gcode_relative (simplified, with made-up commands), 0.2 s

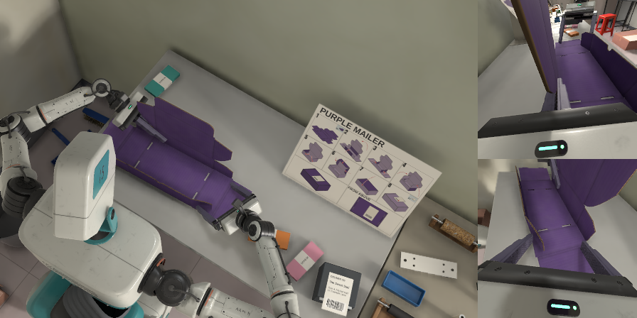R 399 -180 32, 31 71 -64, 92 -39 0, 126. L 492 83 38, 1 -89 -45, -100 -1 1, 2. Base. Camera -180 -405 1686, 40 13 -91, 49 -87 9

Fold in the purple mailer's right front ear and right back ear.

T1 G91 G1 X30.9 Y3.5 Z-2.9 A0.2 B0.2 C-3.3 S125.8
T2 G91 G1 X0.0 Y0.0 Z0.0 A0.0 B0.0 C0.0 S0.2
